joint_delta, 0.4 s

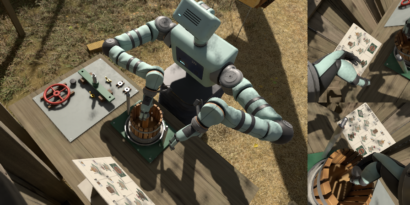R joints 100 36 -66 116 86 -105 110, 488 54 140, 3 2 -100, 92 39 4, 25, tips 12 19 105, 18 58 106, 4 56 105. L joints 80 93 -34 120 115 -93 68, 516 274 259, 0 0 -100, -98 21 0, 56, tips 12 -6 105, 18 -74 106, 3 -74 105. Torso joints 124. Base. Camera 871 415 1042, -43 -36 -83, -73 68 8

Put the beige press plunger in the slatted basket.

R540543540513585472498513t500492499i500509499m500510499 L505497499501501495505502t500501500i500499500m500499500 B500500500
